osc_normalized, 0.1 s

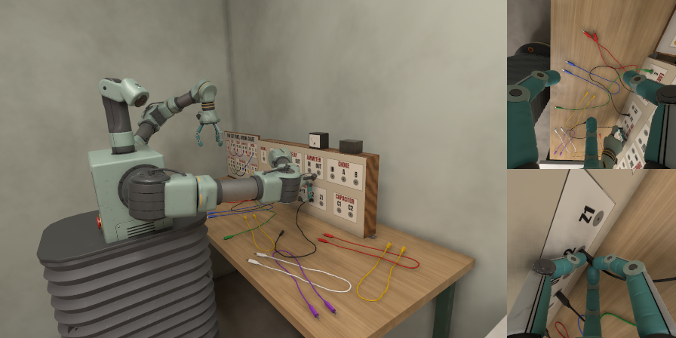R 692 -20 906, 55 -1 -84, -84 2 -55, 8, tips 0 -17 147, 8 6 143, -7 7 143. L 442 344 1151, 6 5 -100, 74 66 7, 95, tips 0 56 146, 48 -27 146, -48 -28 147. Base. Camera -70 -883 1330, 49 84 -24, 85 -52 -6

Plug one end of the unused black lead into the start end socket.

[-0.029, 0.007, -0.003, 0.000, 0.000, 0.000, 1.00, 0.000, 0.000, 0.000, 0.000, 0.000, 0.000, 0.000, 0.000, 0.000, 0.000, 0.000, 0.000, 0.000, 0.000, 0.000, -0.34, 0.000, 0.000, 0.000, 0.000, 0.000, 0.000, 0.000, 0.000, 0.000, 0.000, 0.000, 0.000]
